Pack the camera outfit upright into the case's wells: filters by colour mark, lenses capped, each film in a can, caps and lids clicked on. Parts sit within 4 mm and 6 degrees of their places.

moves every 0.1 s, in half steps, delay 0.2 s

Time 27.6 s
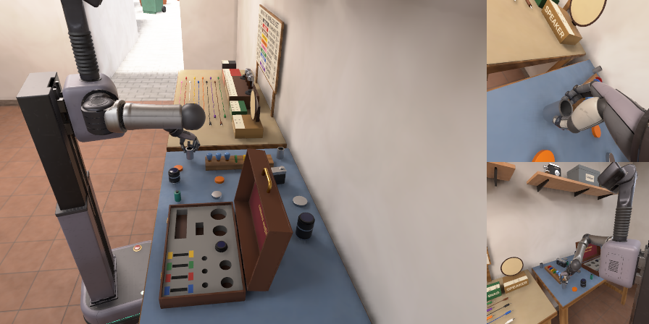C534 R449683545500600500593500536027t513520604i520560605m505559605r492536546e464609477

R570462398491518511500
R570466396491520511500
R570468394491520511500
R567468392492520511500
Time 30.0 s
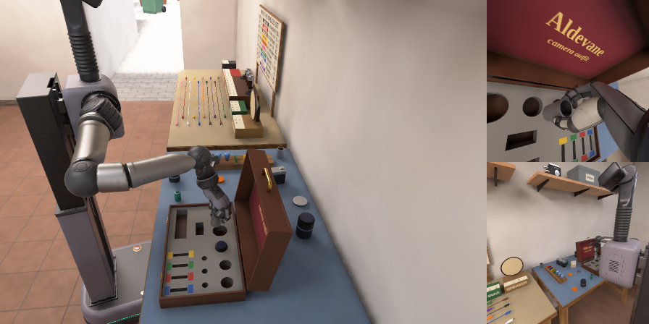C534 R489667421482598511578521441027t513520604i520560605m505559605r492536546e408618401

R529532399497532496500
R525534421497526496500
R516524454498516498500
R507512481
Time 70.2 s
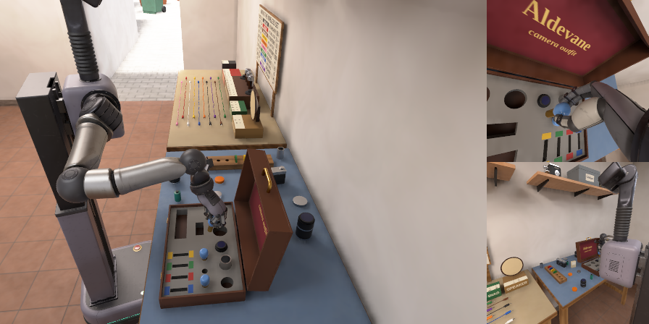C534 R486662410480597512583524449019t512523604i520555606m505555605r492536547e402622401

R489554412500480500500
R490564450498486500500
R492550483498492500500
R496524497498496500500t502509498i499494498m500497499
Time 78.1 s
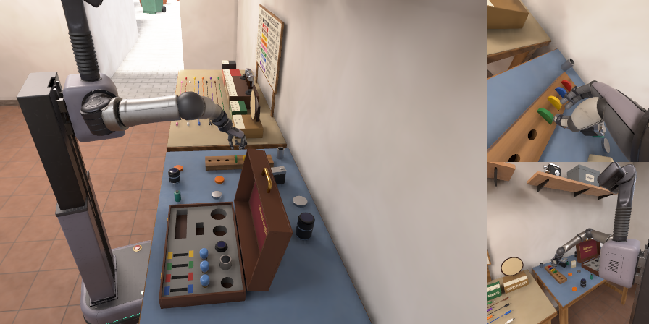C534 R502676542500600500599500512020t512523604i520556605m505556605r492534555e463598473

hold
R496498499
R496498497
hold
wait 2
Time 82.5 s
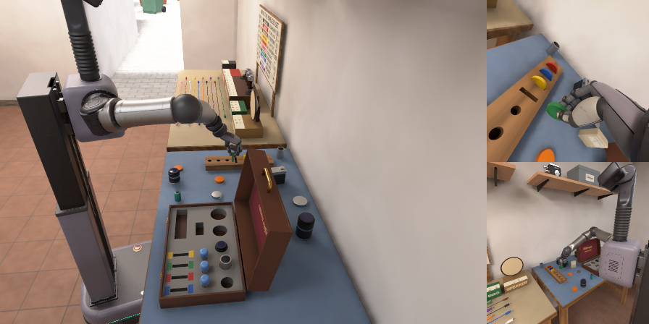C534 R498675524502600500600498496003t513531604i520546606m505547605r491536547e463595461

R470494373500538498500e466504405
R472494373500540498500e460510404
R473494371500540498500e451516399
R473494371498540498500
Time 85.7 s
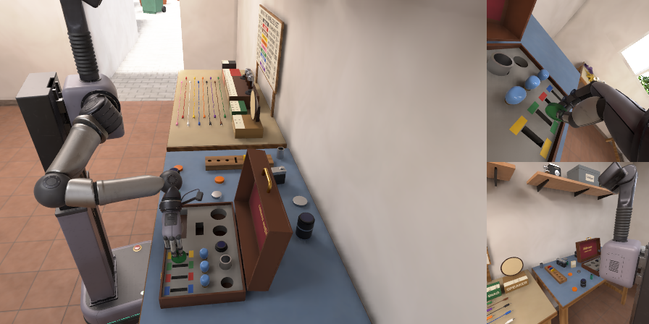C534 R462676395506598480512479403003t513531604i520546606m505547605r491536547e385629403

hold
R499512504494504499500
R499524504490508497500
R501526504
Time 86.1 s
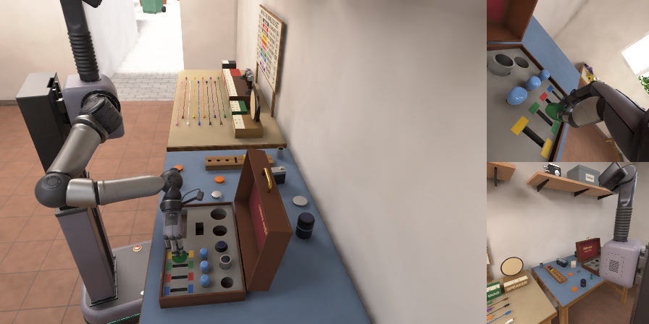C534 R462677395506598480512479403003t513531604i520546606m505547605r491536547e386629403

R501518504
R499508508
R499504510
R501506504510500501500
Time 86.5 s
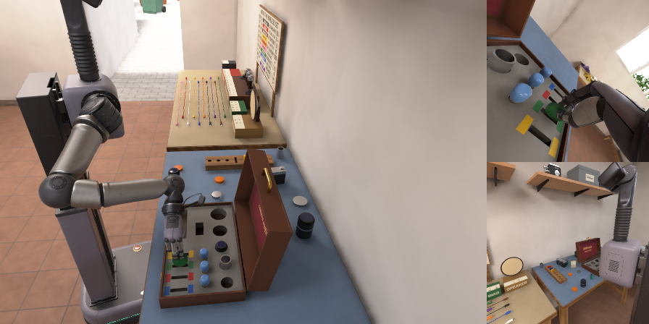C534 R463681396506597475508475403003t513531604i520546606m505547605r491536547e388629403

R503512494522500503500
R504520486530500504500
R504524486530500504500
R503526490522500503500
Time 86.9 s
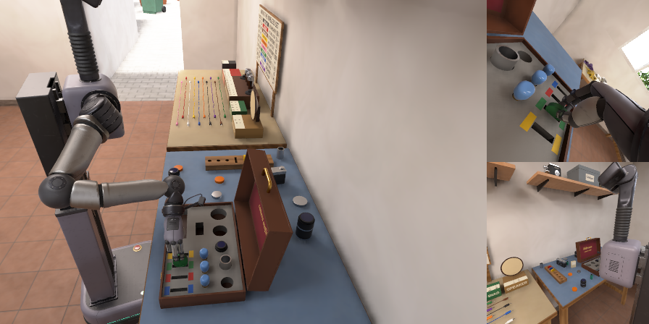C534 R463682396505598483508482402003t513531604i520546606m505547605r491536547e388629403

R503522494514500502500
hold
hold
hold
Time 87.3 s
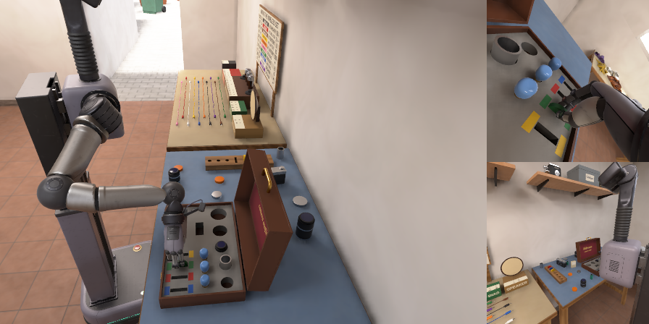C534 R463687394503600495508495400003t512531604i520546606m505547605r491536547e386631403

Rt501509497i499495498m500496498r500501500
Rt500503499i500498499m500498499r500501500
Rt500499500i500501500m500501500r500499500
Rt500498500i500502500m500502500r500499500
Rt500497500i500503500m500504500
R500500502t500496500i500504500m500505500
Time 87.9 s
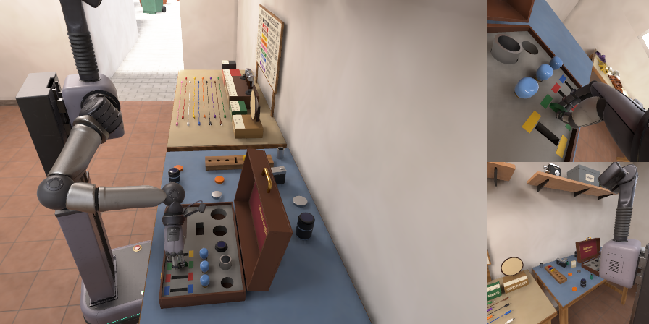C534 R463687394503600496508496400005t512529604i520547606m505548605r491536547e386631403

R500500502i500506500r500499504
Rt501498500i500504500r500498505
Rr500499506
Rr500500504
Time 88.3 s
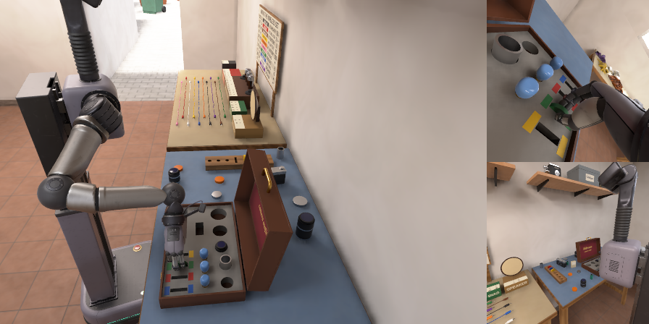C534 R463687394503600496508495400014t512526604i520551606m505553605r491535548e386631403

Rr500500503
Rr500500502
hold
hold
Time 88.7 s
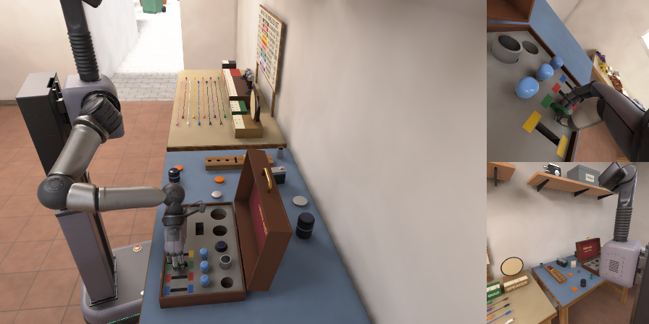C534 R463687394503600496508495400016t513525604i520554606m505553605r492534555e386631403

R500490502
R500480502e496504501
R500466502e494502501
R503460508500498500500t500498500i500502500m500502500e496502501
R514456534500490500500
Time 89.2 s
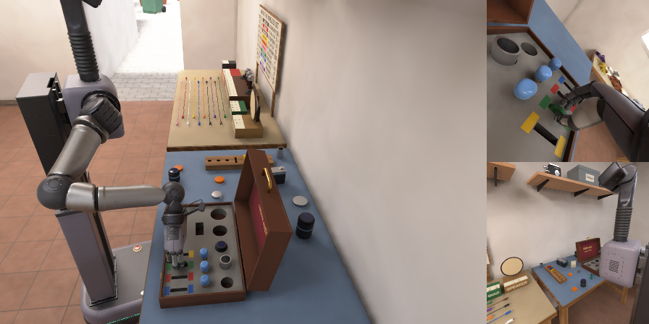C534 R463685394503600496508496400016t513525604i520554606m505553605r491534555e386631403

R523458568500478502500
R537466600498468502500
R543476619497462504500
R546486627497460504500
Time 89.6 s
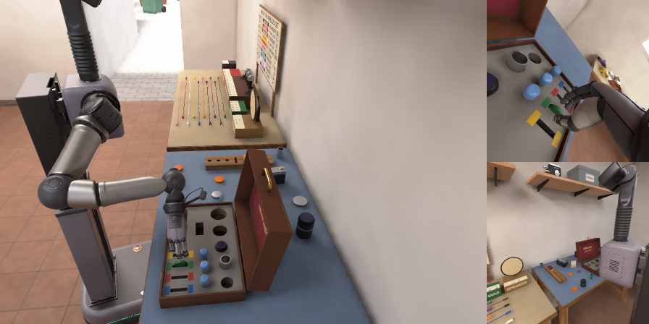C534 R465678401503600496516496401020t513523604i520555606m505555605r491534555e387630403

R544490629499460504500
R544492629499460504500
R541494631501460504500
R541496631501460504500
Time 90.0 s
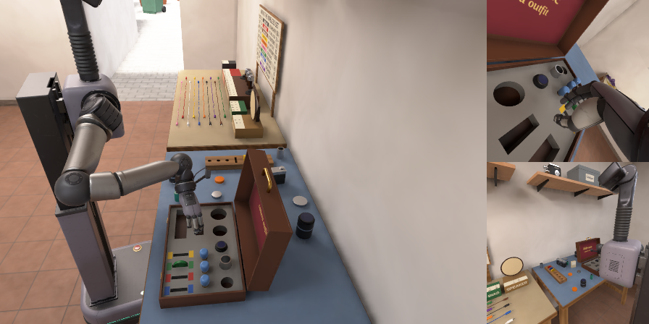C534 R473676422502600495539495408020t513523604i520555606m505555605r491534555e399626402

R539496630501462504500
R537496630500462502500
R533498631500462502500
R531500633499462504500
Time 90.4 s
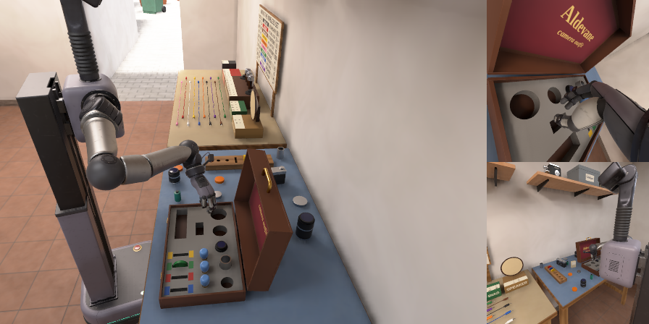C534 R480675445501600495560496420020t513523604i520556606m505555605r491534555e420614405

R531500633501462504500
R531500633501462504500
R531500633504462503500
R531498633504460503500
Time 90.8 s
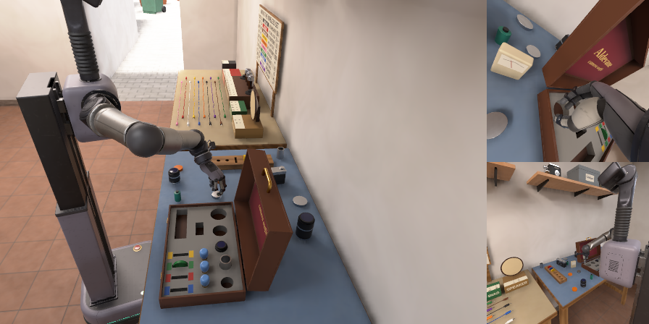C534 R486675467500600495576496435020t513523604i520556606m505555605r491534555e442598420

R533498631504460503500
R535498630502460502500e545494591
R540498628502460500500
R542496629502458500500
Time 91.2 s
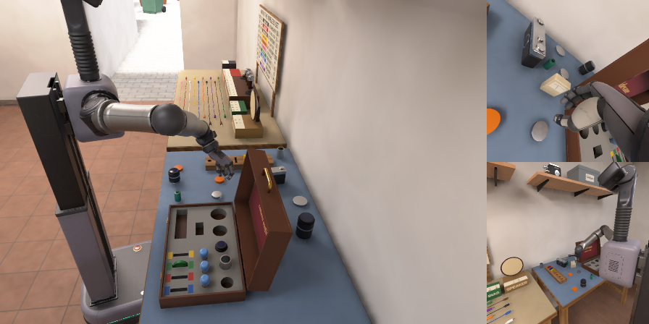C534 R491676490499600496589499455020t513523604i520556606m505555605r491534555e455593437

R546496627504458501500
R546496627504456501500
R548496625504458499500
R550496624504458499500
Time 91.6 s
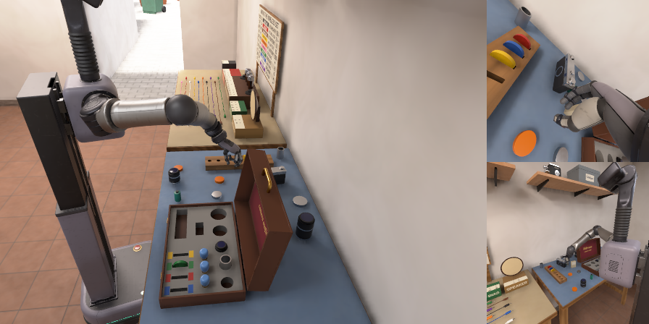C534 R499675512499600497598500478020t513523604i520556606m505555605r491534555e461593453

R551496620504460499500
R546500607504466499500
R537504588502474498500
R523504553502484498500
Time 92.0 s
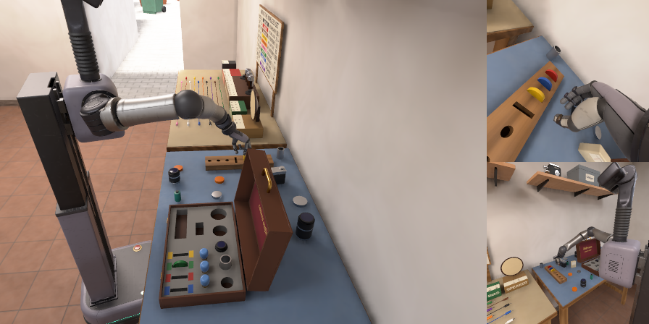C534 R508675534499600499600501503020t513523604i520556606m505555605r491534555e463595468

R511500526
hold
R498498500500500500500
hold
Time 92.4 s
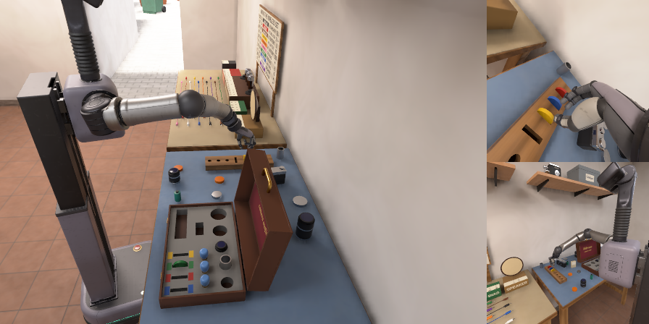C534 R512676543500600500599500512020t513523604i520556606m505555605r491534555e463598477

hold
hold
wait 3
R498498500
R496498497
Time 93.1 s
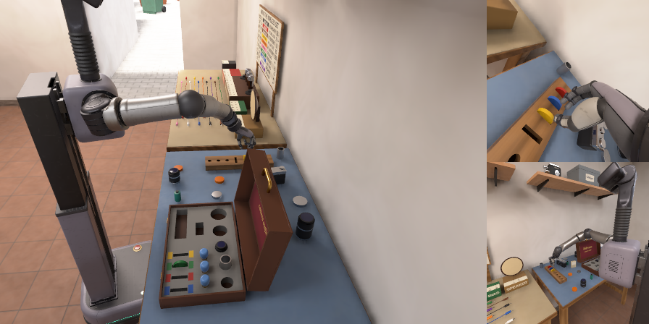C534 R512676543500600500599500512020t513523604i520556606m505555605r491534555e463598477

hold
hold
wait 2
R496518499t500503500i500498500m500499500e502516498
R496536499t501508498i500496499m500497499r500500499
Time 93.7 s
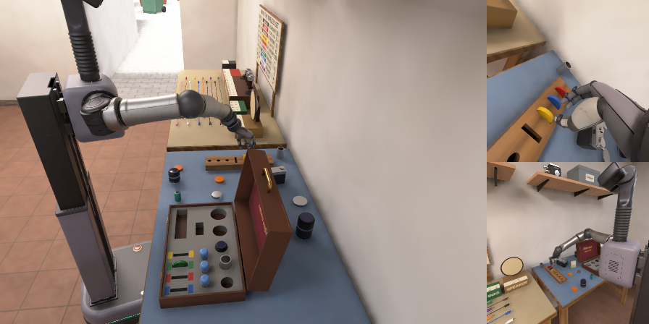C534 R511676543500600500599500512020t513523604i520556606m505555605r491534555e463598477

R496554499t500503500i500498500m500499500r501500500
R498556500t500499500r500500501
R498546500i500501500r500500501
R498530500500500498500
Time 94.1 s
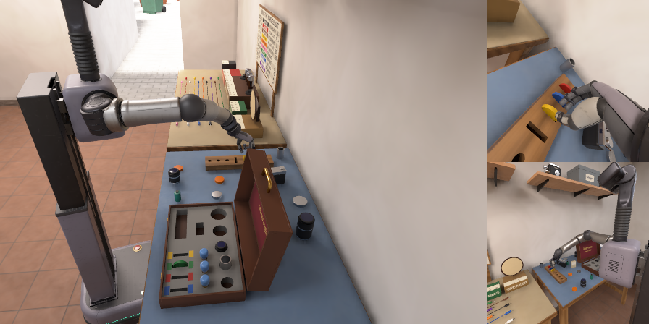C534 R511683543499600500599501512013t513528604i520553605m505554605r492534555e464601477

hold
R498504502
hold
Rt500503500i500497500m500496500
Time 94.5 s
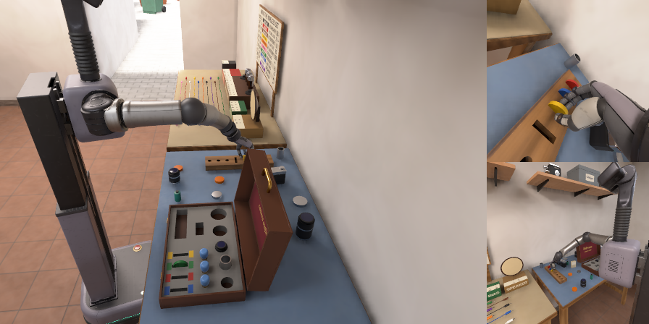C534 R511688542500600500599500512016t513525604i520554605m505554605r492534556e464605479

Ri500496500
Rt500503500i500496500m500495500
Rt500503500i500495500m500495500
Ri500496500m500495500
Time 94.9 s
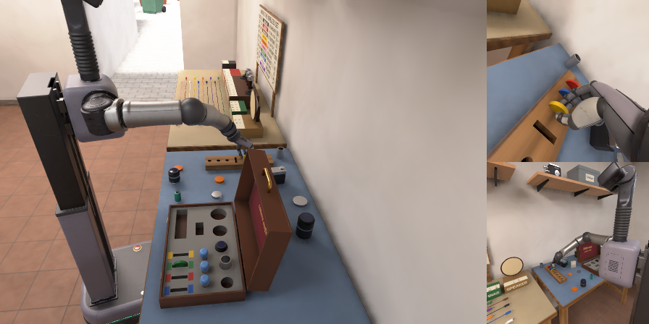C534 R511688543500600500599500512011t513527604i520551605m505551605r492534556e464605479

Rt500503500i500495500m500495500
Rt500498500i500495500m501500500
Rt500504499i499498499m500498499r500500499
Rt501509497i499497498m500496497r500500498
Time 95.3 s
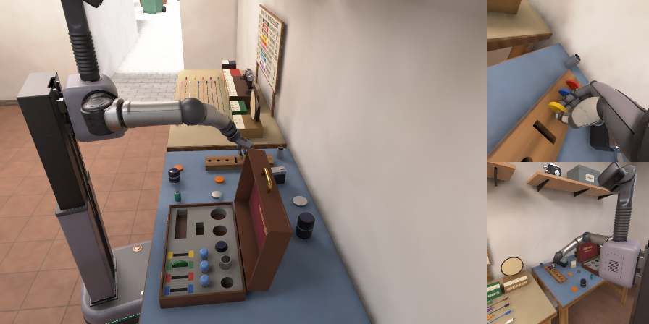C534 R511688543500600500599500512006t513528604i520547606m505547606r492534556e464605479

Rt501514495i499496497m499494497r500500497
Ri499495498
Rt501512496r500500498
Rt501511497i498494498m500494497r500500498
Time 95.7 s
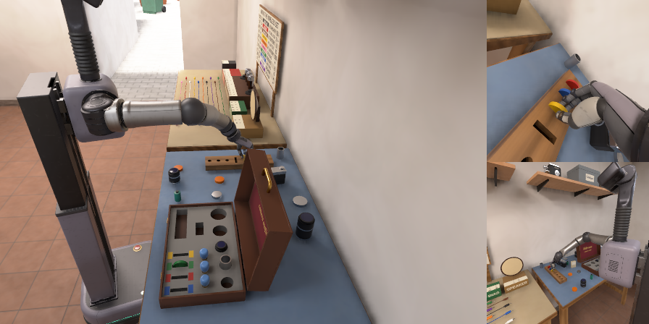C534 R511688543500600500599500512004t513530604i520546605m505546605r492534553e464605479

Rr500500498
Rr500500498
hold
Rr500500498
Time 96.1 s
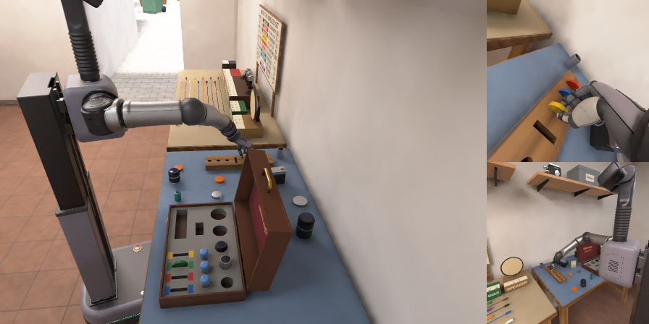C534 R511688543500600500599500512004t513530604i519546605m505546605r492534551e464605479

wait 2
R496486499r500501499
R496472499
R498454500
R497446496500502500500r500501499
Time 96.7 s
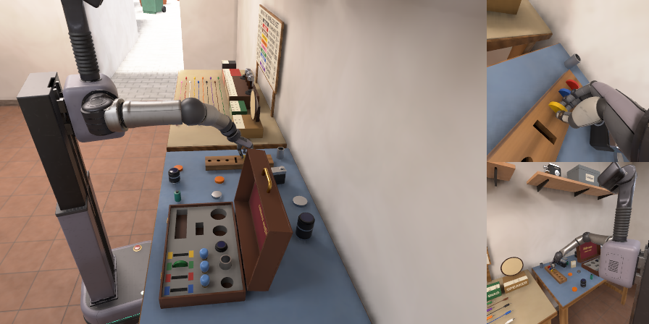C534 R511688543500600500599500512004t513530604i519546605m505546605r492534549e464605479

R482448465500512502500
R469456431501524504500
R455466399503534506500e494464408
R449472382505540509500e489472398
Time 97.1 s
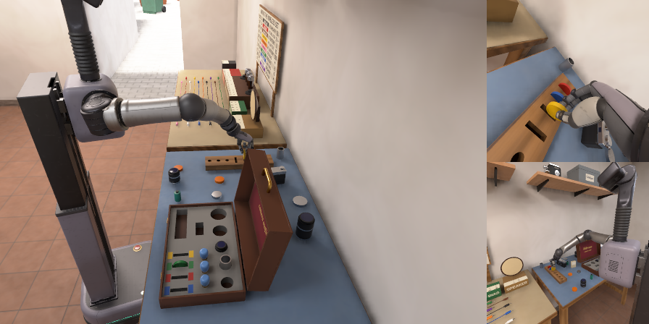C534 R511680541500600500599500511004t513530604i519546605m505546605r492535547e464600476

R446478374505542509500
R446482372505544509500
R446486372505544509500
R449488370505544509500
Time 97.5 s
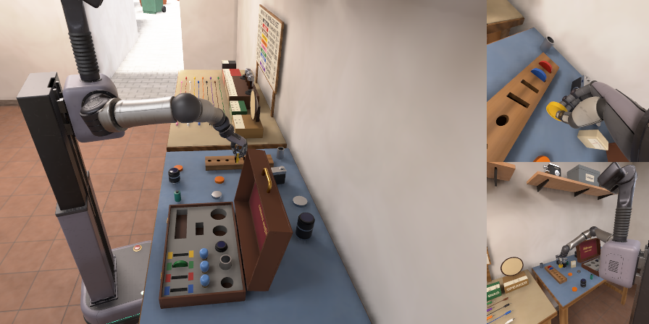C534 R503675522496600503599504489004t513530604i519546605m505546605r492536547e462594459

R453488369505544507500
R455490367505544507500
R457490367505544507500e429524382
R457492367505542507500e417540382
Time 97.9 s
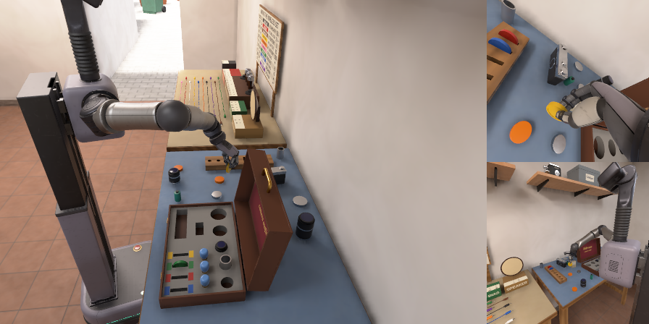C534 R494672500493599508593509464004t513530604i519546605m505546605r492536547e456592440

R459496366505542507500e406554389
R459498366503542506500e393566395
R459500368503542504500e383584408
R457502369503542504500e373598423
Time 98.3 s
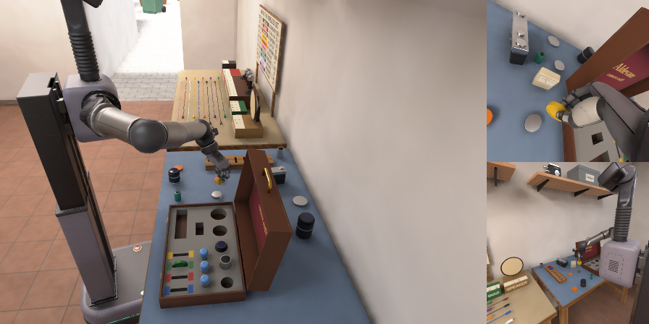C534 R487671477493599514580514442004t513530604i519546605m505546605r492536547e442598419

R454506371501540504500e368602442
R455508369501540504500
R451508370499540504500
R451508370499542504500
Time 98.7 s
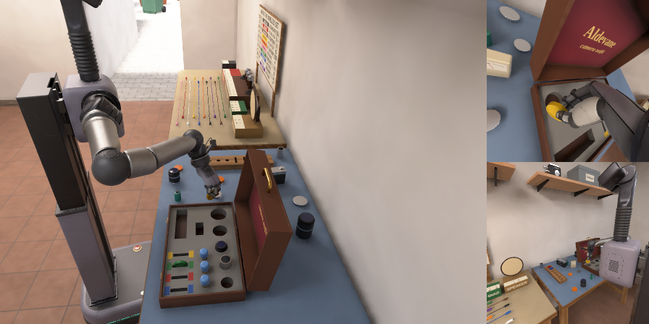C534 R481671454494598519563518425004t513530604i519546605m505546605r492536547e421614405

R447510370497542506500
R447512370497542506500
R446512372497542504500
R448512376499540504500
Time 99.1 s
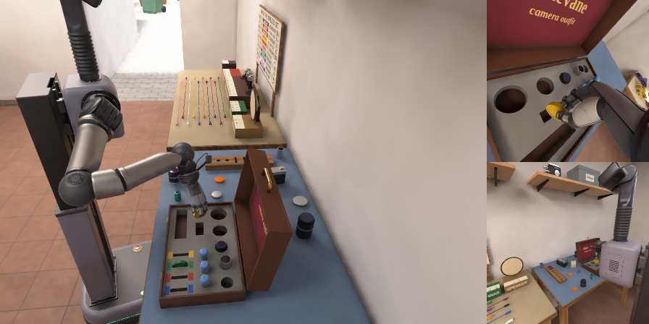C534 R472673431497598521543520412004t513530604i519546605m505546605r492536547e399627402

R456512389499536504500
R466512409497530504500
R481508443
R491504475498508502500
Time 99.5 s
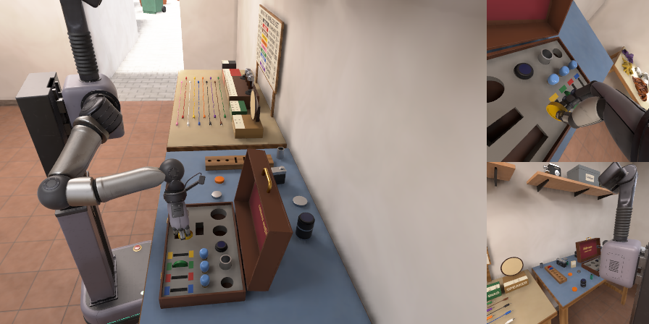C534 R464675410499598522520521404004t513530604i519546605m505546605r492536547e385631404

R499500494
hold
hold
hold
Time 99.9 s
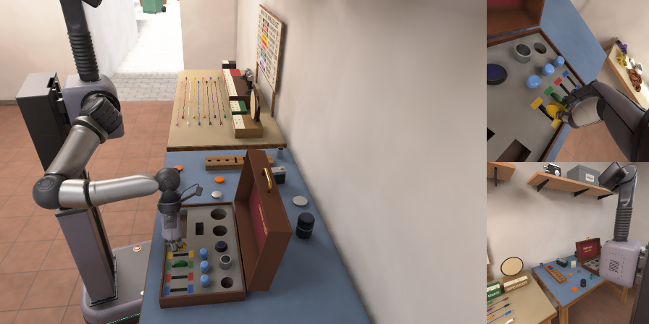C534 R461676402500598521512521403004t513530604i519546605m505546605r492536547e383631404

hold
R501498504
R503500506e502508502
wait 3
R500498502
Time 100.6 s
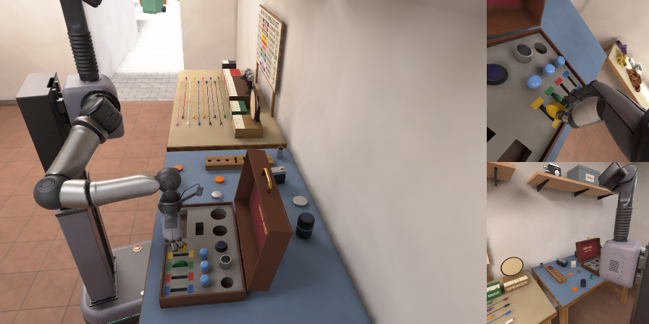C534 R461676402500598521512521403004t513530604i519546605m505546605r492536547e383632404

hold
R500506500502500498500
R500520500504498499500
R500528500504496497500
R500524500
R500514498
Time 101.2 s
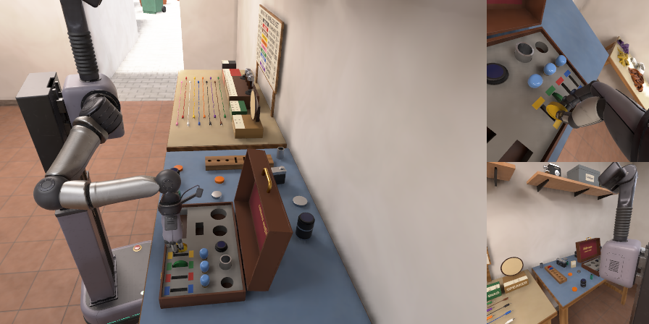C534 R461678402500597522513522403004t513530604i519546605m505546605r492536547e383632405

R501508496500500500500
R502506498494500499500
R501510506482500498500i500495498m500495498r500501499
R502514514474500497500
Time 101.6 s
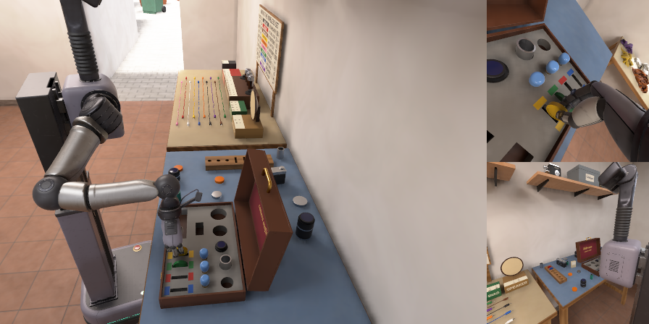C534 R462681401501597523514523404004t513530604i519546605m505546605r492536547e382633405

R501522520470500496500
R502524518474500497500
R498524512482500498500
R499518506490500499500t501511496m499493497
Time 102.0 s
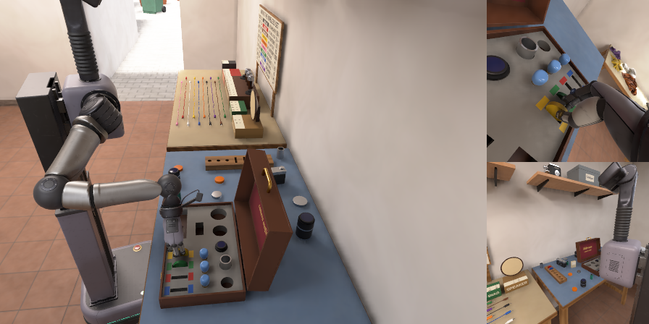C534 R462685403503600509514508401004t513530604i521547605m506547605r492537546e383632404

hold
hold
hold
hold
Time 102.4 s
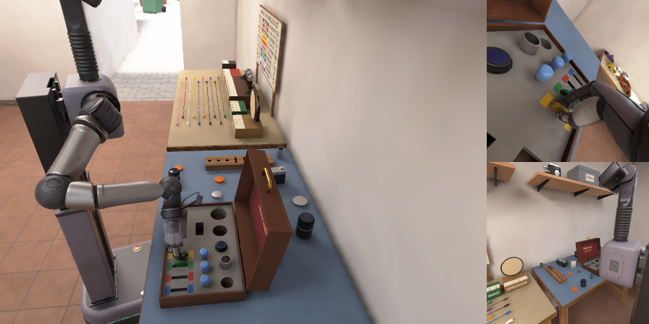C534 R461688403503600503515502401003t513530604i521546605m505546605r492537546e385631404

R502500502t501506498i499498499m500497498
Rt499500500i500499500m500499500
Rt500499500i500501500m500502500
Rt500498500i500503500m500503500
Rt500497500i500504500m500504500
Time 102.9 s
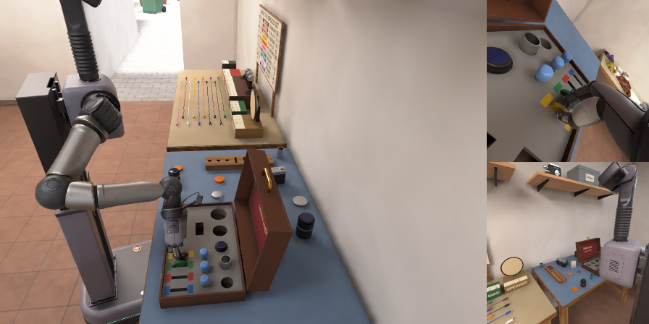C534 R462688403503600503515502401005t513529604i520547605m505547605r492537546e385631404

Rt500496500i500504500m500504500
Rt500498500i500504500m500505500r500499503
Rm500503500r500498505
Rr500498506
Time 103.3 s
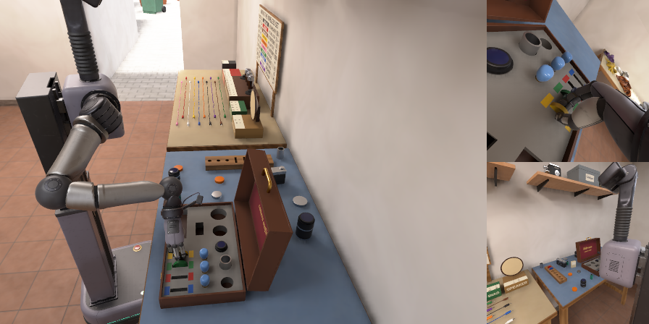C534 R462688404503600503515502401012t512526604i521551605m505551606r492537546e385631404

Rr500499505
Rr500499504
hold
hold
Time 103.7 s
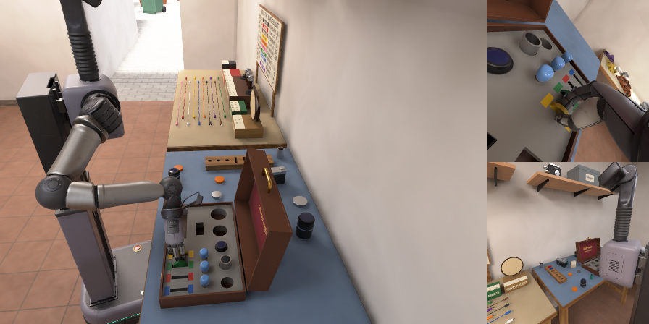C534 R462688404503600503515502401015t512525604i520553605m505553606r492534553e385631404

hold
R500488502
R500478502
R500464502
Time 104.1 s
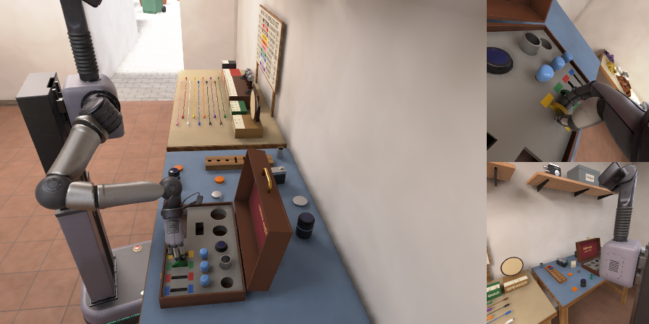C534 R462688404503600503515502401016t512525604i520553605m505553606r492534555e385631404

R503456508t500498500i499502500m500502500
R514452532500492500500e514500498
R528452560502482500500
R542462592502472502500i500501500
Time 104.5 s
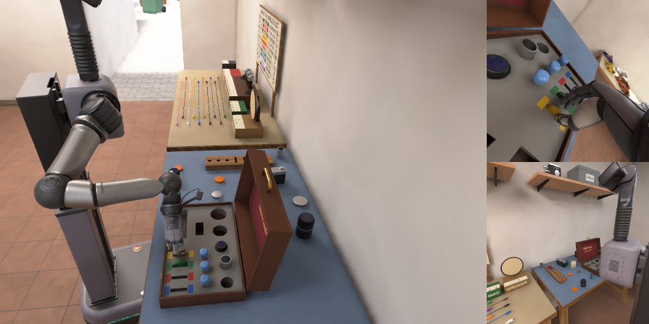C534 R462683404503600503514502401016t512525604i520554605m505554606r492534555e384630404

R552476614504466503500
R554488626504464503500
R556494628504464503500
R553494630502464502500
